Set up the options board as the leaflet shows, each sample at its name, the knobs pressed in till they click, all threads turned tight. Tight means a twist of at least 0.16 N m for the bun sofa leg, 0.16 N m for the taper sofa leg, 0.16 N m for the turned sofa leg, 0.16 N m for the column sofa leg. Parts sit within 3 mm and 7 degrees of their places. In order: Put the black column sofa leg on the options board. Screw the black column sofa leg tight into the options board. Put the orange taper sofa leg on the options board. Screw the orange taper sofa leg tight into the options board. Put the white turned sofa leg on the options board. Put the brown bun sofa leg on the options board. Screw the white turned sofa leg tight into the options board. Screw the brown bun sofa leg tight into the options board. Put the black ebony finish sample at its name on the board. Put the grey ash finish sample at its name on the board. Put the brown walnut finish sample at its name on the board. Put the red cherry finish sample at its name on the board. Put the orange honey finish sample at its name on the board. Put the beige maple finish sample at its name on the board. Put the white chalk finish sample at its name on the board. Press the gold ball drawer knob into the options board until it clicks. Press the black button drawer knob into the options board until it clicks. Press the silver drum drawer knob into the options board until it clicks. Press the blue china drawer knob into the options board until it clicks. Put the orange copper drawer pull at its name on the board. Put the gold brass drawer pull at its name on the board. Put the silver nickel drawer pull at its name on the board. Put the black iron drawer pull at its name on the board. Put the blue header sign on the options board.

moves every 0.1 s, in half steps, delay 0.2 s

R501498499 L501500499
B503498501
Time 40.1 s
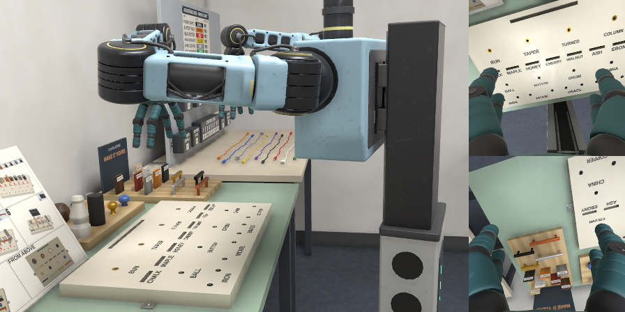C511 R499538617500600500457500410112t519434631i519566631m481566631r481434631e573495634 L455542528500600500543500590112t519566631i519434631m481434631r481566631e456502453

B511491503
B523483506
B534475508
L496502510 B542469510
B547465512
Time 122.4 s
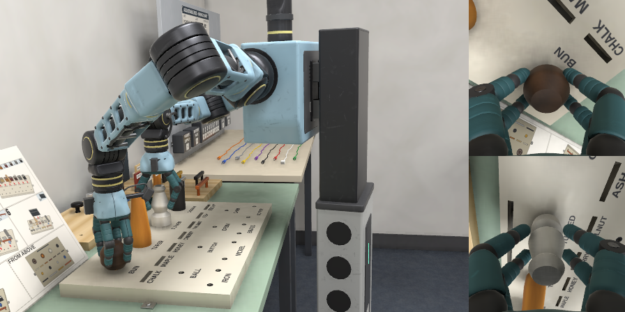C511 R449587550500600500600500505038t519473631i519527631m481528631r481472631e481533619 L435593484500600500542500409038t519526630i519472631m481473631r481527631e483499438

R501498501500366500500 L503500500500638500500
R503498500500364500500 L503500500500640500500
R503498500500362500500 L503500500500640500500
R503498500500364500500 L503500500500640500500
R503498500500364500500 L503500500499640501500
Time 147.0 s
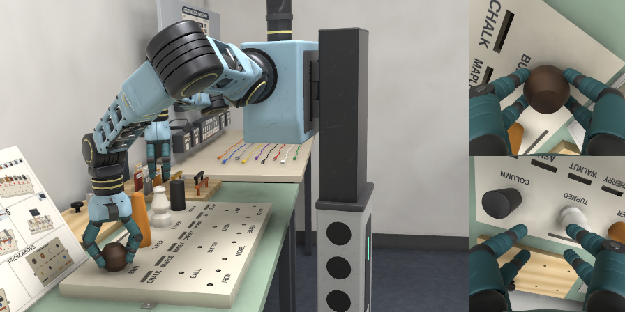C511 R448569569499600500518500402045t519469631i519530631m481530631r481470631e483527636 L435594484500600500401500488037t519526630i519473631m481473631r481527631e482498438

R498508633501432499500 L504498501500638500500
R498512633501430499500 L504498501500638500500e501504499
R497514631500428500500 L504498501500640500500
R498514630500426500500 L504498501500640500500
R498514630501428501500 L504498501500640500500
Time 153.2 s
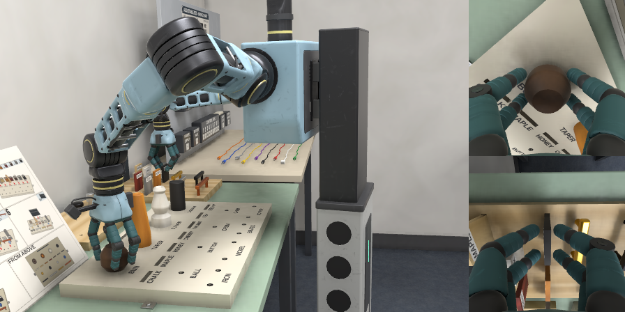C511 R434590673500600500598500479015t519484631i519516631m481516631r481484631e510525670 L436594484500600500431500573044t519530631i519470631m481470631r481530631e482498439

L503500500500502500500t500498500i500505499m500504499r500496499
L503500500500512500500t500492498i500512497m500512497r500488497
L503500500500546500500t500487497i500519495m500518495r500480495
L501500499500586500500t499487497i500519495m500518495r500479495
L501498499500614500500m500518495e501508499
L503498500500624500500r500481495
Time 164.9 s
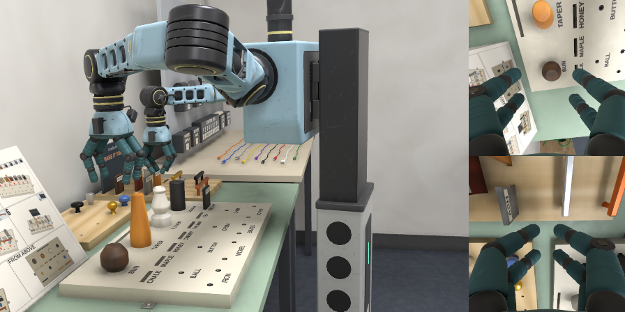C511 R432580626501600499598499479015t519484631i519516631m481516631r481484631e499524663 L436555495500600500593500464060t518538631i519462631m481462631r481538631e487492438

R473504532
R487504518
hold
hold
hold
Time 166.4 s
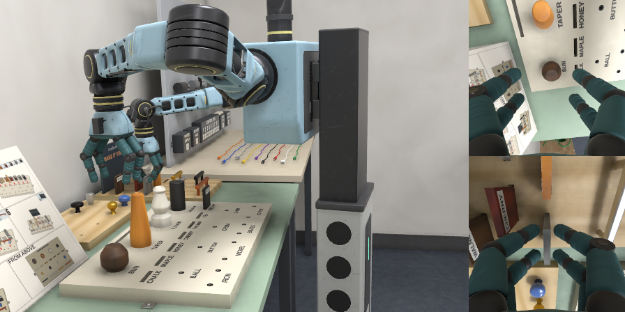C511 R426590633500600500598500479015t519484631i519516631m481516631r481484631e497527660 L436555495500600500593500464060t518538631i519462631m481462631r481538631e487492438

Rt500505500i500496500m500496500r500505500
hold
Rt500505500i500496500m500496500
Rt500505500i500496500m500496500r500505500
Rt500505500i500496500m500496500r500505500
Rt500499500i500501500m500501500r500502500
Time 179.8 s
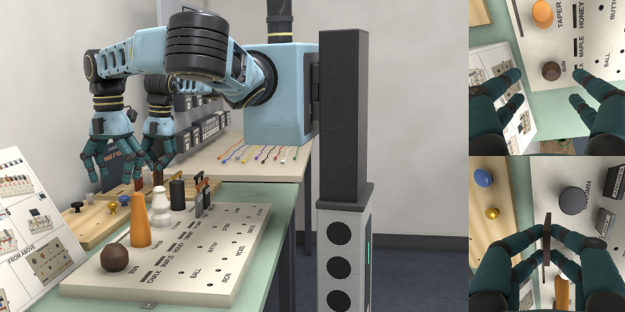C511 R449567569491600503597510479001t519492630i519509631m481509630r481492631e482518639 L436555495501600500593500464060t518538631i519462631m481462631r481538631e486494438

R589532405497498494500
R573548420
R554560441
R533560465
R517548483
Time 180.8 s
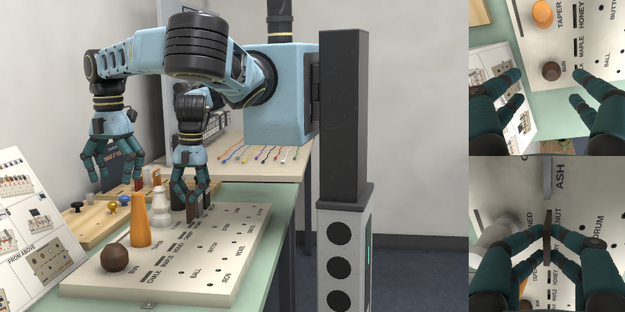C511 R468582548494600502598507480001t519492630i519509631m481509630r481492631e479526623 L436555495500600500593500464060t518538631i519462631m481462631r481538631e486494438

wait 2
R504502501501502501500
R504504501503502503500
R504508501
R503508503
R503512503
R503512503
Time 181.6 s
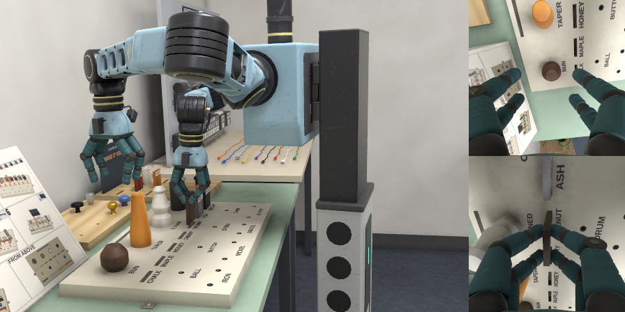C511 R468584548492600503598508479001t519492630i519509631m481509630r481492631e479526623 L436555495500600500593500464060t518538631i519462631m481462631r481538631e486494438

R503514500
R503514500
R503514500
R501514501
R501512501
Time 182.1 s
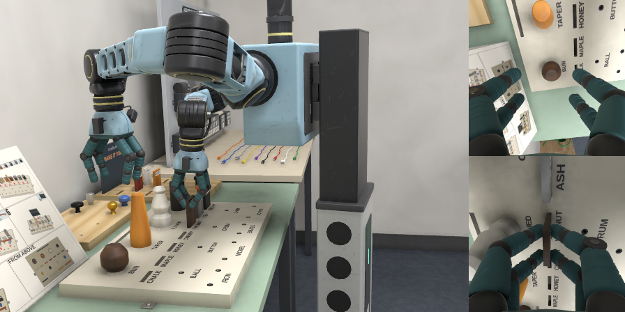C511 R468586548492600503598508479001t519492630i519509631m481509630r481492631e479527623 L436555495500600500593500464060t518538631i519462631m481462631r481538631e486494438

R501508501
R501504501
hold
hold
hold
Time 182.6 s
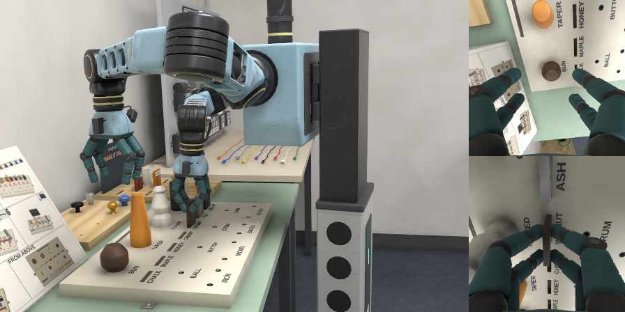C511 R468589548493600503598508479001t519492630i519509631m481509631r481492631e479528623 L436555495500600500593500464060t518538631i519462631m481462631r481538631e486494438

Rt500512495i500479489m500481490r500519490
Rt500501500i500501500m500499500r500499500
Rt500498500i500502500m500502500r500498500
Rt500496500i500504500m500504500r500496500
R504494501t500495499i500505499m500505499r500495499
R504486501t500494500i500505499m500505500r500495500
R503474500t500497500i500503499m500503500
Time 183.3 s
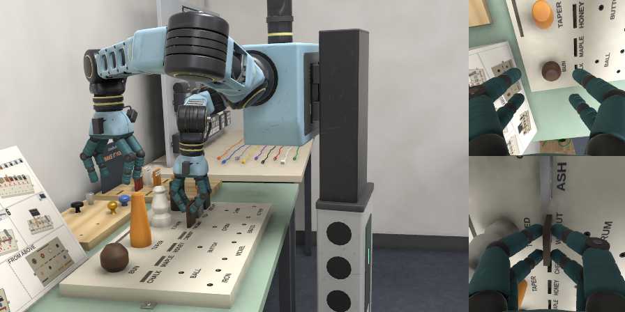C511 R468588548492600503598508479012t519486630i519514631m481514631r481486631e479528623 L436555495500600500593500464060t518538631i519462631m481462631r481538631e486494438

R503464503t500499501i500501500
R505460517
R508460534500502500500
R512466567
R517472592499504499500
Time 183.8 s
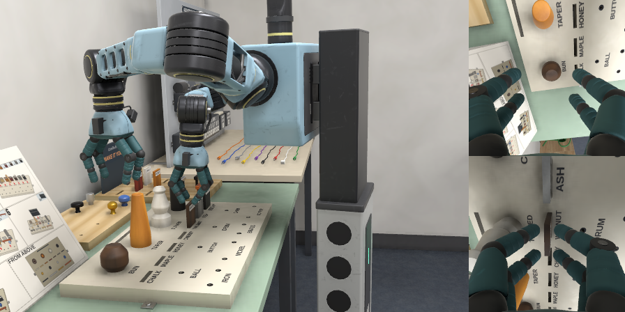C511 R469582550492600503597508479016t519484631i519516631m481516631r481484631e479525625 L436555495500600500593500464060t518538631i519462631m481462631r481538631e486494438

R521482616499506499500
R525486629500506497500
R527490636500508497500
R528494638500508497500
R531496638500508497500
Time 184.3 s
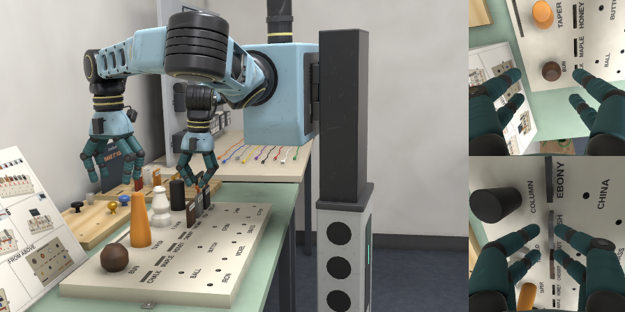C511 R473577577493600501596507475016t519484631i519516631m481516631r481484631e487523649 L436555495500600500593500464060t518538631i519462631m481462631r481538631e486494438

R531498638501508496500
R531498638501510496500
R529500639500510497500
R529500639500510497500
R531500638500510497500
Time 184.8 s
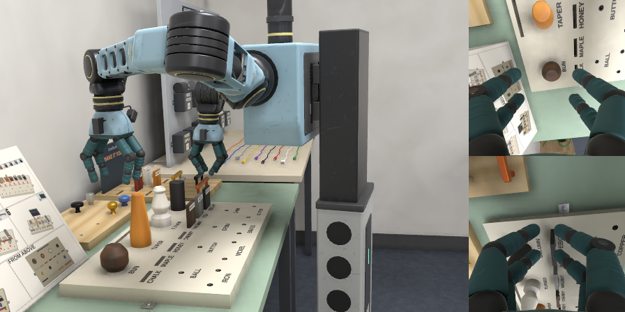C511 R479576606495600501595505468016t519484631i519516631m481516631r481484631e512520673 L436555495500600500593500464060t518538631i519462631m481462631r481538631e487494438

R531500638500510494500
R531502638501508496500
R531502638500508497500
R531502638500508497500
R531502638500510497500
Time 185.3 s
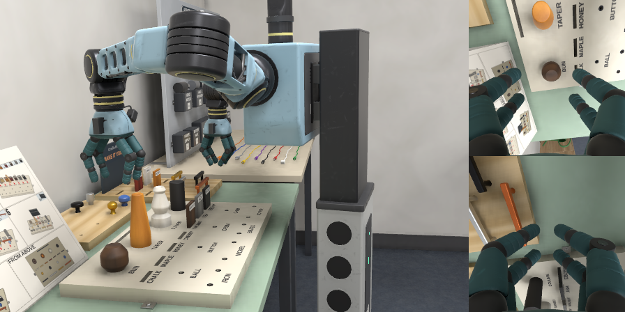C511 R484577633497600500593503463016t519484631i519516631m481516631r481484631e544515682 L436555495500600500593500464060t518538631i519462631m481462631r481538631e486494438

R531502638
R531502638501508499500
R532502636501508499500
R531502635
R531502632501504499500
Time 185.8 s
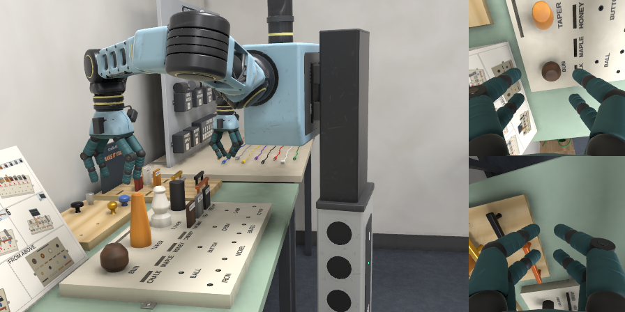C511 R490577662499600499590501457016t519484631i519516631m481516631r481484631e565510679 L436555496500600500593500464060t518538631i519462631m481462631r481538631e486494438

R528502618
R524502599501502499500
R518500570
R512500547e503504500 L501500499
Re500506500
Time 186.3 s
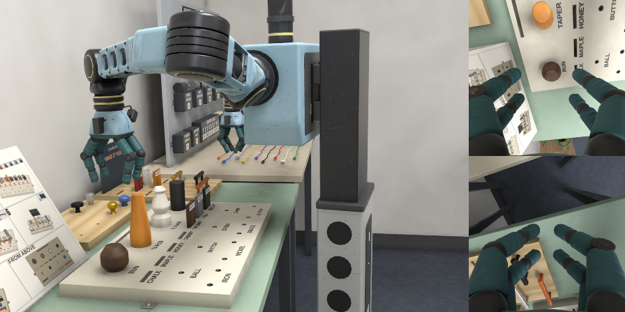C511 R496578686499600499589500455016t519484631i519516631m481516631r481484631e571509677 L436555496500600500593500464060t518538631i519462631m481462631r481538631e486494438

R504500510
hold
hold
hold
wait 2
R501498496
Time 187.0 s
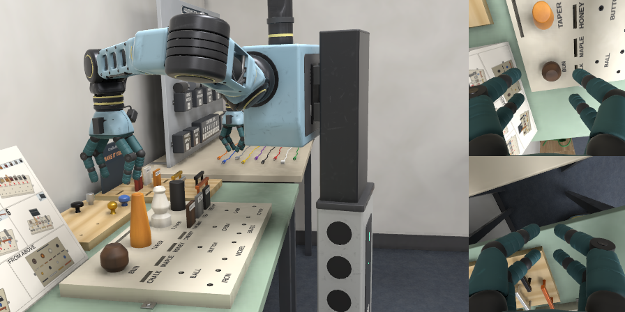C511 R496578689500600500589500455016t519484631i519516631m481516631r481484631e571509677 L436555496500600500593500464060t518538631i519462631m481462631r481538631e486495438

hold
hold
R501500499
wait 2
B499500503
R501498499 B498501510
B496502522
B493502534
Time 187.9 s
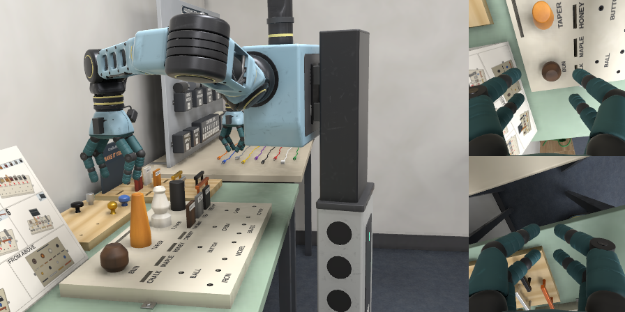C511 R496578689500600500590500456016t519484631i519516631m481516631r481484631e570509677 L437555495500600500593499464060t518538631i519462631m481462631r481538631e488495437

B491503545
B489504554
B488504562
L501500499 B486504569
B485505574
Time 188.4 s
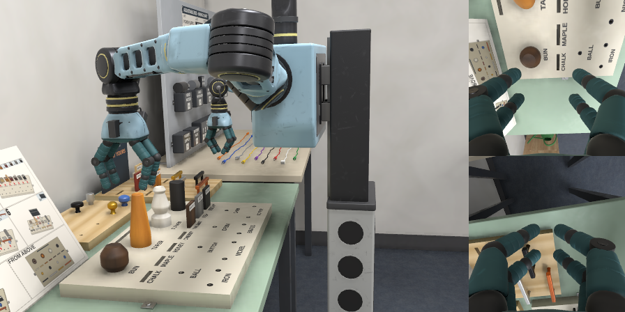C511 R476578675500600499596500472016t519484631i519516631m481516631r481484631e552509677 L453555474500600500598500482060t518538631i519462631m481462631r481538631e513495427

B484505578
B484505579
B484505579
B484505577
B485504573
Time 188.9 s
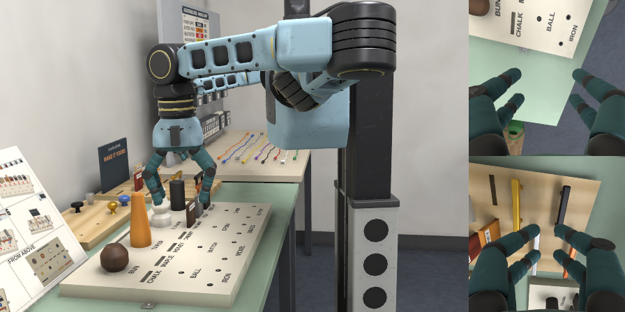C511 R453578650500600500600500498016t519484631i519516631m481516631r481484631e523509671 L482555450500600500600500507060t518538631i519462631m481462631r481538631e557495420

B487504568
B488504560
B490504552
B492503542
B494502531
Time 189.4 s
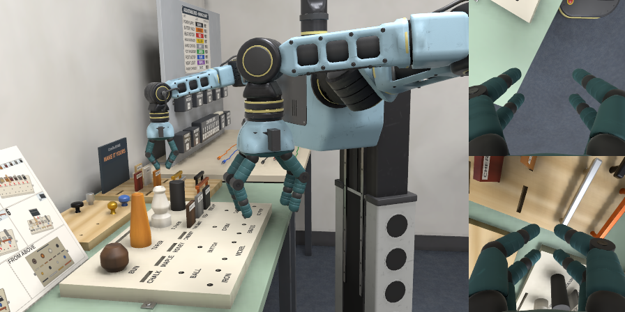C511 R437578619500600500597500525016t519484631i519516631m481516631r481484631e501509659 L518555434500600500594500534060t518538631i519462631m481462631r481538631e594495423

B496501519
B498501508
hold
hold
hold
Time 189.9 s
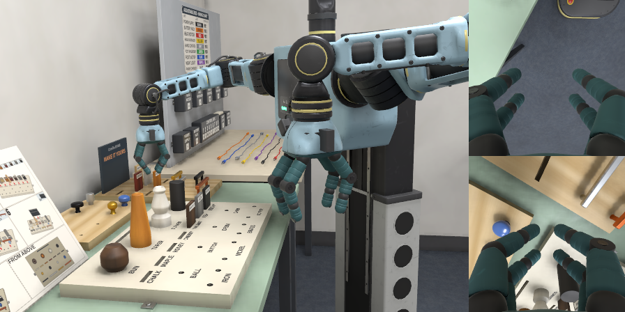C511 R434578611500600499595500531016t519484631i519516631m481516631r481484631e496509655 L527555431500600500592500540060t518538631i519462631m481462631r481538631e603495426

hold
hold
R498498507500502500500
R490500515500506500500
R478502529500512500500
R470506543500518500500
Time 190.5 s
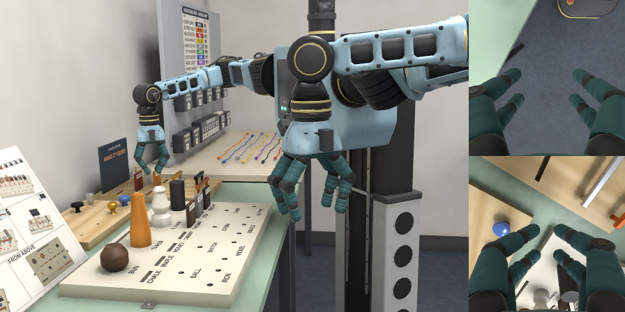C511 R434578612500600499595500530016t519484631i519516631m481516631r481484631e496509655 L527555431500600500592500540060t518538631i519462631m481462631r481538631e603495425

R464508558500526500500
R461510569500534500500
R459510576501540501500
R462510579501542501500
R464508580501542501500
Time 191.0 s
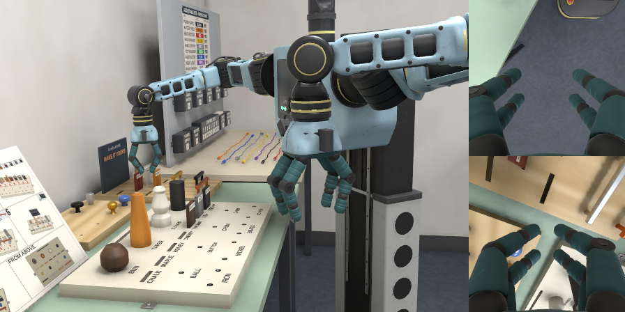C511 R425580624501600499600500510016t519484631i519516631m481516631r481484631e494510654 L527555431500600500592500540060t518538631i519462631m481462631r481538631e603495426

R465506582501540501500
R468502579501534501500
R472500572501526501500
R480500553
R487502535
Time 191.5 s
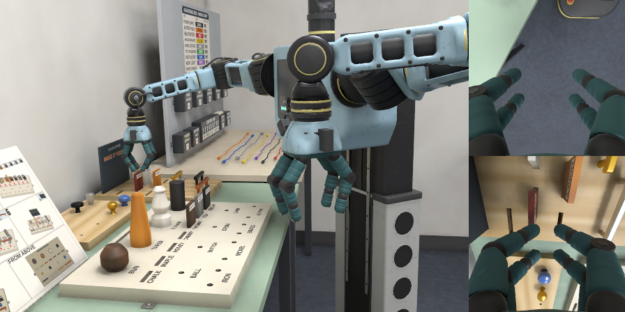C511 R418581641500600499598499482016t519484631i519516631m481516631r481484631e492511653 L527555431500600500592500540060t518538631i519462631m481462631r481538631e603495426

hold
hold
hold
hold
R501510499
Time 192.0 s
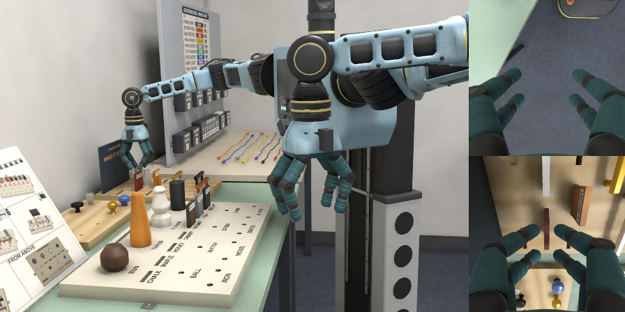C511 R416581646500600499598500480016t519484631i519516631m481516631r481484631e491511653 L527555431500600500592500540060t518538631i519462631m481462631r481538631e603495426

R500522500503502500500
R500534500
R501538499
R503534500
R503524500
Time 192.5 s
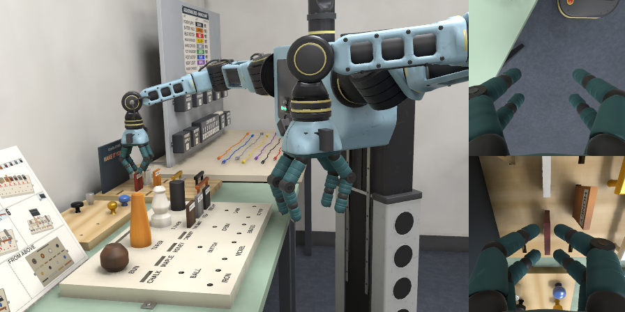C511 R415587646500600501598500479016t519484631i519516631m481516631r481484631e489512652 L527555431500600500592500540060t518538631i519462631m481462631r481538631e603495426

R503512500
hold
hold
hold
Rt500505500i500495500m500496500r500505500
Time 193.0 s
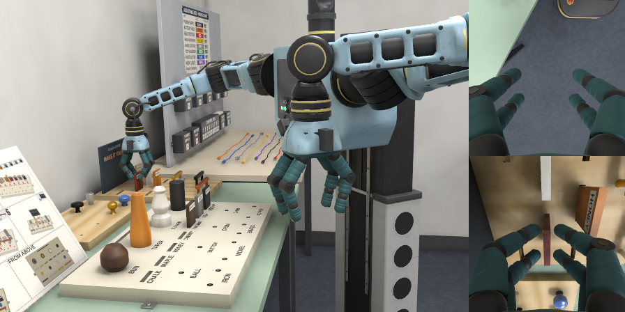C511 R416590646500600501598500479016t519484631i519516631m481516631r481484631e489512651 L527555431500600500592500540060t518538631i519462631m481462631r481538631e603495426

hold
Rt500505500i500495500m500496500
Rt500505500i500495500m500496500r500505500
Rt500506500i500495500m500496500r500505500
Rt500500499i500500499m500496500r500505500
Rt500506497i500490496m500492497r500507497
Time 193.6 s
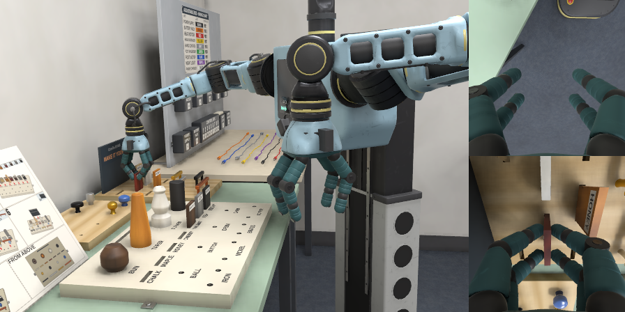C511 R416590646500600501598500479005t519491632i519512632m481512631r481490631e489512652 L527555431500600500592500540060t518538631i519462631m481462631r481538631e603495426

Rt500516492i500476487m500478488r500521488
Rt500524486i500465477m500467477r500532477
Rt500525485i500464474m500465475r500534475
Ri500464474
R503492500
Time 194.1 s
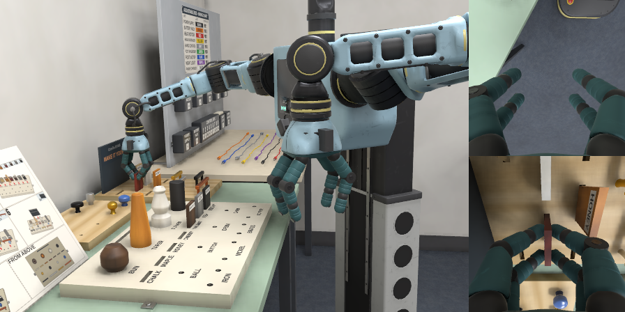C511 R416590646500600501598500479001t519493630i519510631m481510630r481492630e489512652 L527555431500600500592500540060t518538631i519462631m481462631r481538631e603495426

R503484500
R501470501t499523486
R503458497
R513452487
R527450471
R545450445
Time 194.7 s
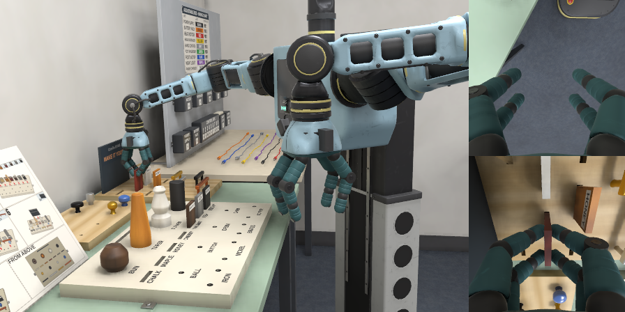C511 R416585646500600501598500479001t518493630i519510631m481510630r481492630e490511652 L527555431500600500592500540060t518538631i519462631m481462631r481538631e603495426

R558448424499500499500
R566448407e538490516
R569448396e530496513
R569452391
R568456386
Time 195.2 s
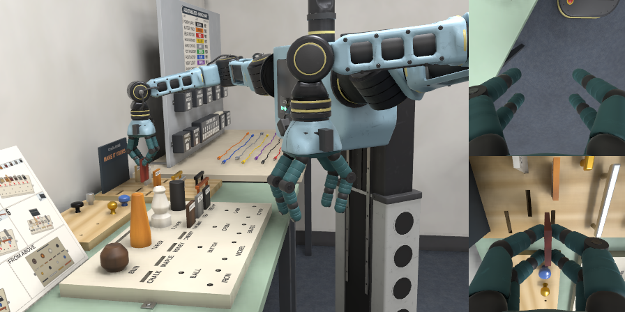C511 R426574632500600501598501479001t518493630i519510631m481510630r481492630e499508656 L527555431500600500592500540060t518538631i519462631m481462631r481538631e603496426

R564460382
R560462381
R557464378497498497500
R555466376
R553470373
